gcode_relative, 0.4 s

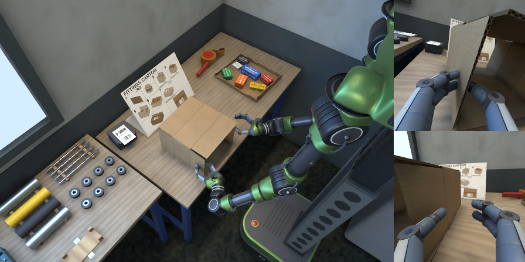R 505 -42 112, 97 24 -1, 24 -97 8, 46, tips 0 -33 146, 12 31 147, -12 31 147. L 498 290 99, 96 -24 -13, -23 -97 12, 0, tips 0 8 145, 12 -7 145, -12 -8 146. Base. Camera 95 846 1368, 35 -46 -82, -79 -61 1

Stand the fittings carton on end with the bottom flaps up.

T1 G91 G1 X-42.8 Y16.1 Z1.2 A1.9 B0.3 C-0.6 S46.3
